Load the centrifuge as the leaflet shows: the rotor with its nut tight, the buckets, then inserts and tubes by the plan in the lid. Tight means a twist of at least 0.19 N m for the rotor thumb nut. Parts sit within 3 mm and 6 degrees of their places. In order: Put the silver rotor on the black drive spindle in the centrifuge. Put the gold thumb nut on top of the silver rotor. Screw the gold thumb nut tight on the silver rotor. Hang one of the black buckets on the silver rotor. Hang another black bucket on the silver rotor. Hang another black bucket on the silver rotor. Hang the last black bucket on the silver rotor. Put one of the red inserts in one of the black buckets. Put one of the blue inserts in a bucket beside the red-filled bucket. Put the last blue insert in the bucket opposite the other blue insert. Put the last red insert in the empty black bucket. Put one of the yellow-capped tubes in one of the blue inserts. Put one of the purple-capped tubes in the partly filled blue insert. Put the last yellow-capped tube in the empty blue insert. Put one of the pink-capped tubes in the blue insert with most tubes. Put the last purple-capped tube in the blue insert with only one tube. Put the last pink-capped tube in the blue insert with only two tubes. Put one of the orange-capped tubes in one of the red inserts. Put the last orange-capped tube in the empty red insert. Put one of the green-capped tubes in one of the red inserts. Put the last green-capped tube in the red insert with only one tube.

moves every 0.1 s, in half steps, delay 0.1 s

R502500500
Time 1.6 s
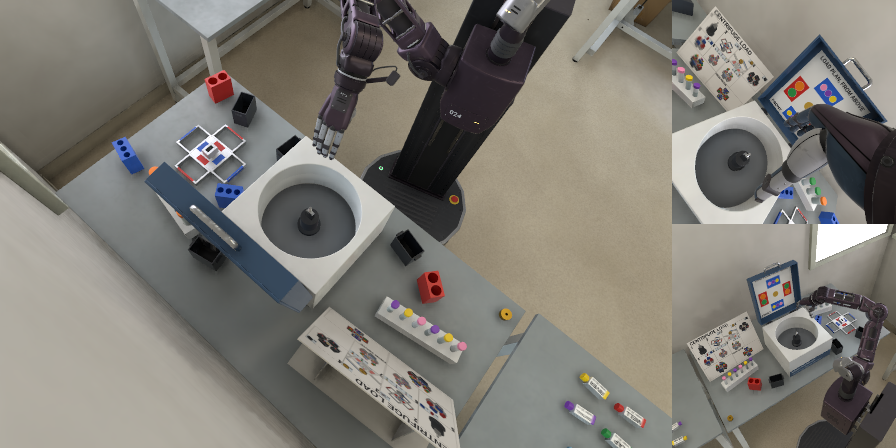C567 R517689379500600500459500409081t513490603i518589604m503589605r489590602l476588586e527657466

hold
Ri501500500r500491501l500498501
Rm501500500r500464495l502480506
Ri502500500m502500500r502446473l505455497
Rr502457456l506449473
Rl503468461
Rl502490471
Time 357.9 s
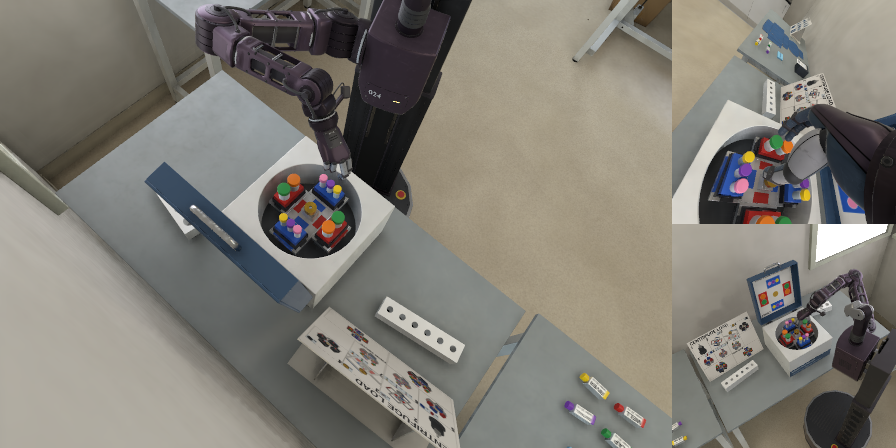C567 R518715377502600501550500414046t513510605i520568605m505568605r491534555l482533550e449674433

hold
hold
hold
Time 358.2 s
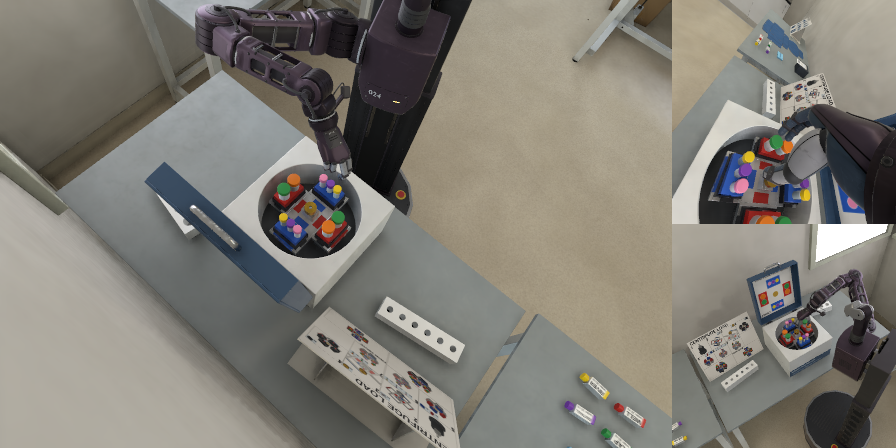C567 R518715377502600501550500414046t513510605i520568605m505568605r491534555l482533550e449674433

done
